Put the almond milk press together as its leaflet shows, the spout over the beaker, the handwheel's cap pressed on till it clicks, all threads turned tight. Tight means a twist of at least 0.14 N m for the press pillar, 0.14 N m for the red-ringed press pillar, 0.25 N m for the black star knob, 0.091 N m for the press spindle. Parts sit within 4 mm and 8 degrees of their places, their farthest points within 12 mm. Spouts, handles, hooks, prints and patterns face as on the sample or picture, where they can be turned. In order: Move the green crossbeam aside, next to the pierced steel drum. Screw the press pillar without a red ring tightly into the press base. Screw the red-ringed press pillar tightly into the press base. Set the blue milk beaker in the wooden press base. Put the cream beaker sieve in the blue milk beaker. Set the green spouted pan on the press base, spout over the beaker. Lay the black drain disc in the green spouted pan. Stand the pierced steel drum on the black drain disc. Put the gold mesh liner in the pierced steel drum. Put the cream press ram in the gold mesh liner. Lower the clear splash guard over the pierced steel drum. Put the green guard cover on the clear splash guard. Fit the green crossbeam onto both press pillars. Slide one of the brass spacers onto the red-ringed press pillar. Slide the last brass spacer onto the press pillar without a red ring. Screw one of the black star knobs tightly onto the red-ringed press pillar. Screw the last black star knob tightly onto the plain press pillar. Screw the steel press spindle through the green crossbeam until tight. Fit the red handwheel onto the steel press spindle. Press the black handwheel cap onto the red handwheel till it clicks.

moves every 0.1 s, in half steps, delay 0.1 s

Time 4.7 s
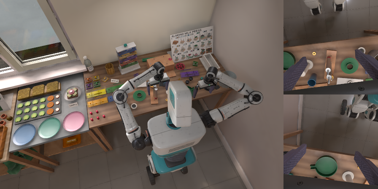C557 R607783432500600500404500472128e669735394 L520765430500600500404500472128e459711388

hold
B500500494
B501500480
B501500462
R503500500 L503500500 B501500448
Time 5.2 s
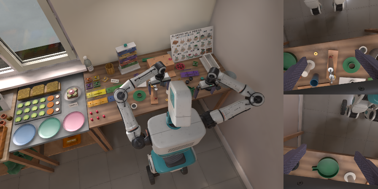C557 R611783430500600500403500476128e670735391 L523765431500600500403500476128e460711391

B502500441
R501500499 L503500500 B502500442
B501500450
B501500464
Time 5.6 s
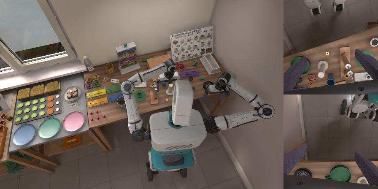C557 R625783418500600500400500493128e677736370 L540765435500600500400500493128e470711405

B501500483
L497500500 B502500493
R497500503 L496500501 B505500489
B511500478
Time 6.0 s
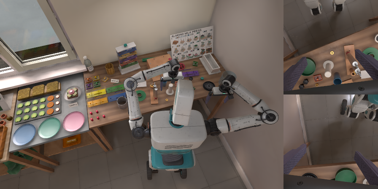C557 R629783414500600500400500498128e679736361 L544765435500600500400500498128e475711411

B516499466
R501502501 B520499456
B524499448
R501500499 L501500499 B528499440
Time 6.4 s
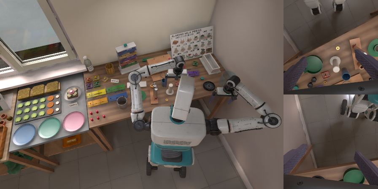C557 R637783411500600500400500509128e680736355 L555765442500600500400500510128e481711424

B530498434
B533498429
R501500499 B535497425
B535497422
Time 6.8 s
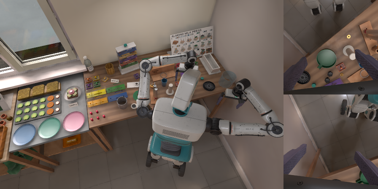C557 R650783405500600500405500530128e681736341 L577765452500600500405500530128e500711448

B535497421
R500500497 L501500499 B536498422
B535498424
B533498428
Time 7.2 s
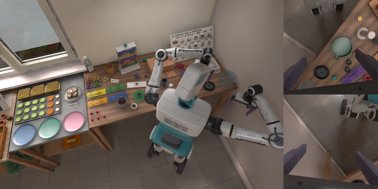C557 R664783393500600500414500552128e678736324 L604765457500600500414500552128e528711471

B531498433
B528498439
B525498446
R500500500 B521499454
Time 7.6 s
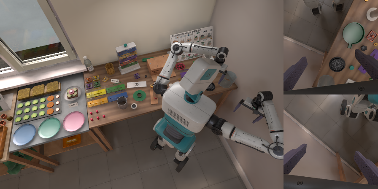C557 R673783382500600500426500568128e673736311 L627765456500600500426500568128e557711486

B516500464
R499500501 B512500474
B507500484
L499500501
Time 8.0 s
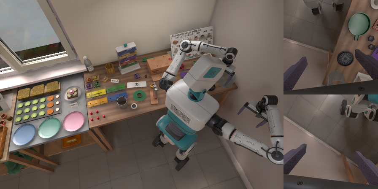C557 R677783376500600500434500575128e669736304 L638765454500600500434500575128e574711491

R499498501
R499498501
hold
hold
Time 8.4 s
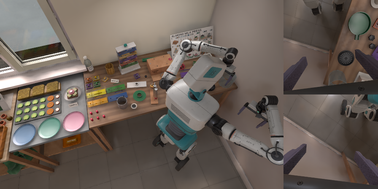C557 R676783376500600500434500575128e668735304 L638765454500600500434500575128e575711492

L500500500
hold
hold
L498502504500498500460
L483506523500488500460
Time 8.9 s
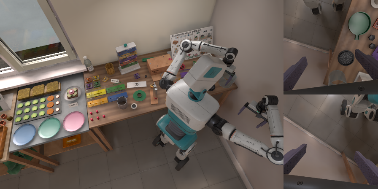C557 R677783376500600500434500575128e668735304 L638765454500600500434500575128e575711492

L466512545500478500460
L448518567500468500500
L439524581500462500500e423510549
L435526586500458500460e415512546
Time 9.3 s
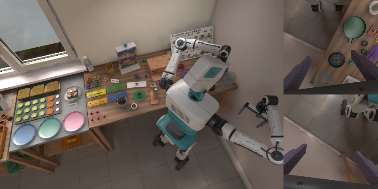C557 R677783376500600500434500575128e668735304 L630768466501600500421500561096e566713499

L434524585499458501469e416518542
L435524586500458503500
L435524586501458501500
L435524586501458501500
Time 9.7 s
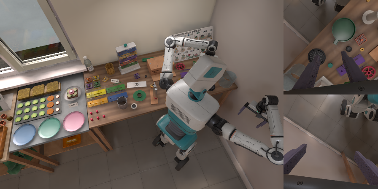C557 R677783376500600500434500575128e668735304 L614774487501600500404501529057e543719511

L433524586501458501500
L434524588501458501500e423532514
L435524586501458501500e427532510
L437524585501458501500e433538507
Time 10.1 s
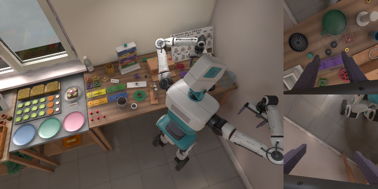C557 R677783376500600500434500575128e668735304 L601779504501600500400501501057e530725514

L435526586501458501500e436540504
L435524586501458501500
L435524586501458501500
L435526586500458500500
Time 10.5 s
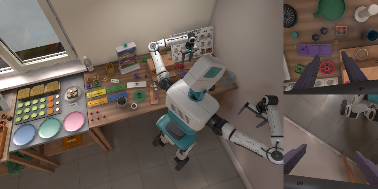C557 R677783376500600500434500575128e668735304 L587784523500600500405500469057e516733515

L435526586500458500500
L435524586501458501500e464528493
L435524586503458503500e472522493
L435522586501458501500e480520496
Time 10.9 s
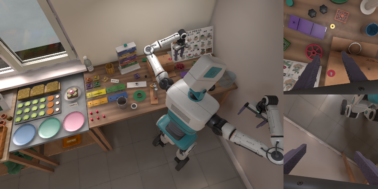C557 R677783376500600500434500575128e668735304 L573790542501600499420500440057e506742515

L434524588501458501500
L435526589503458500500
L437524588503458500500
L435522586501458501500
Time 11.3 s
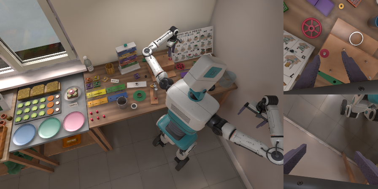C557 R677783376500600500434500575128e668735304 L557796563501600499447500415057e503747514

L434524585501458501500
L433524584503458500500e517494506
L430522581503458500500e525490510
L425520577504458502500e531498513
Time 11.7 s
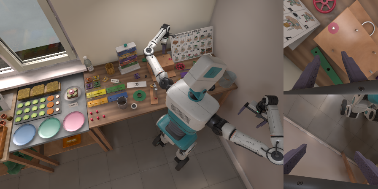C557 R677783376500600500434500575128e668735304 L541802581501600499477499403057e507746516

L419524569504460502500e532510517
L417536549503464500500e518514511
L421552529503470500500e500518506
L441574516501482501500e491532502
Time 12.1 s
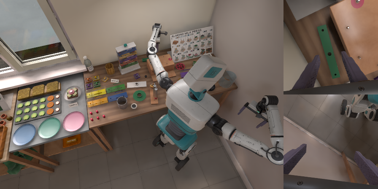C557 R677783376500600500434500575128e668735304 L525809591501600499502499400057e511748518

L466594510501490501500e489536500
L484598506
L494588503
L501564501501500499500
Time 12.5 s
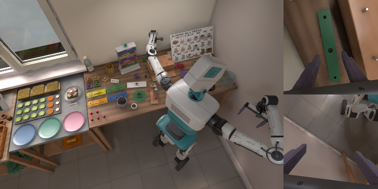C557 R677783376500600500434500575128e668735304 L518828593500600499509499400057e510755519

L501540501
L500518500
hold
hold
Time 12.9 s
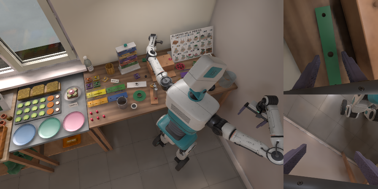C557 R677783376500600500434500575128e668735304 L518836593500600500509500400057e510759519

L501500501
hold
L501510501500498500500
L503526500
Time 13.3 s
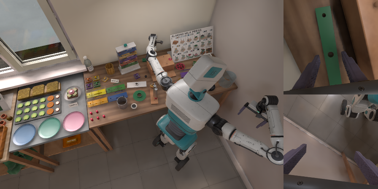C557 R677783376500600500434500575128e668735304 L518836593500600500509500400057e510759519

L503538500500498500500
L501538501
L500526500
L500512500
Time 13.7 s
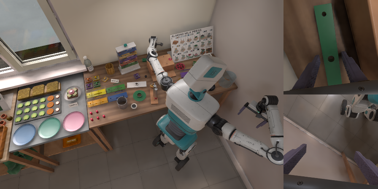C557 R677783376500600500434500575128e668735304 L518844593500600500510500401057e512762520

hold
hold
L500500500500500500476
hold
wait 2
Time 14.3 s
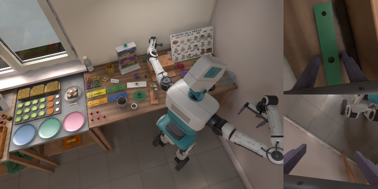C557 R677783376500600500434500575128e668735304 L518845593500600500511500401057e512762520

hold
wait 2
L500500500500500500492
hold
hold
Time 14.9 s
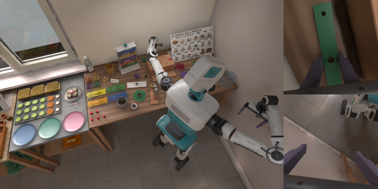C557 R677783376500600500434500575128e668735304 L518845593500600500511500401039e513762520

L500488500
L500472500
L500444500
L501416499
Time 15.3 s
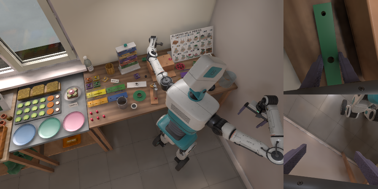C557 R677783376500600500434500575128e668735304 L518841593500600500511500401039e512761520

L502398496500500500500
L502394493
L502394487500504500500
L504398478500506500500
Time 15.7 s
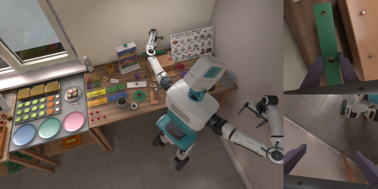C557 R677783376500600500434500575128e668735304 L519816592500600500509500400039e508753518

L513422455500512500500
L525450436499520501500
L550478433499532501500
L578496440499542499500
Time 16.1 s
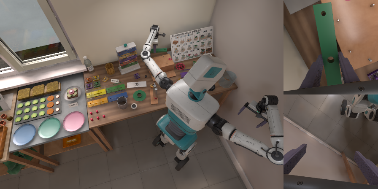C557 R677783376500600500434500575128e668735304 L522805582499600501498501400039e499754513

L594504446497544497500
L598506450497544500500
L601504456497546500500e522480509
L602504460499546499500
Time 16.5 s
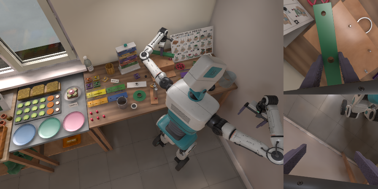C557 R677783376500600500434500575128e668735304 L542806571499600500465500406039e497755512

L604502462499546499500
L602506460499546499500
L601504462499544499500
L601504465499544499500
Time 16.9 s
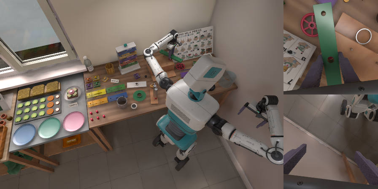C557 R677783376500600500434500575128e668735304 L566807561499600500432500426039e507749517

L601502465499544499500
L599502463500544500500e563474515
L599502463501544499500e566474513
L599502463500544497500e570480511
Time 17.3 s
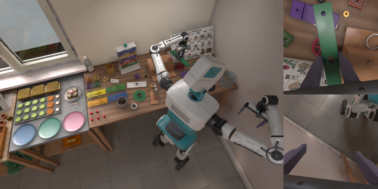C557 R677783376500600500434500575128e668735304 L586808554499600500414499450039e518746520

L598504464499544499500e576486509
L595502467500542500500
L578500472500534500500
L555500480501524499500
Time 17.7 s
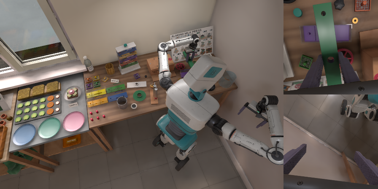C557 R677783376500600500434500575128e668735304 L607809547499600500402499480039e535742521

L529498490500512497500
hold
L500496500500500500500
hold
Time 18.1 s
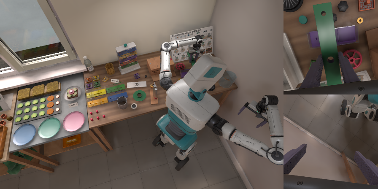C557 R677783376500600500434500575128e668735304 L612809545500600500401500488039e541742521

hold
B500500503
B500500507
B500500513
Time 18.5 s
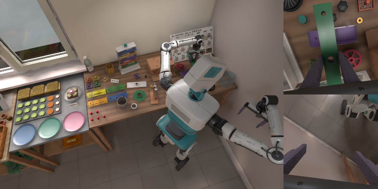C557 R677783376500600500434500575128e668735304 L611809545500600500401500488039e541742521

B500500519
B499500525
L497498500 B499500530
R500500500 B500500535
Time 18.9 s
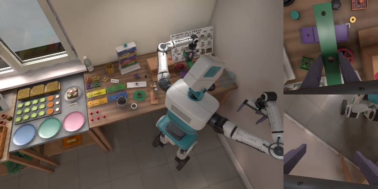C557 R677783383500600500429500570128e673735310 L601809547500600500402500481039e533742520

B500500540
B499500545
B499500550
R497498500 L497496500 B499500555
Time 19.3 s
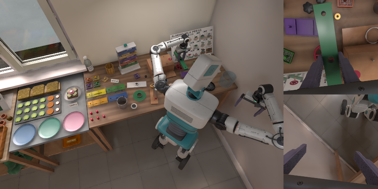C557 R678783397500600500420500561128e682735323 L581809550500600500405500469039e518742514

B499500559
B499500563
L499498499 B500500566
B499500570
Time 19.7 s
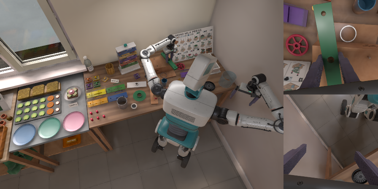C557 R674783417500600500411500545128e692735344 L551809550500600500412500452039e497742503

B499500573
R500500500 B499500576
B499500578
B499500580
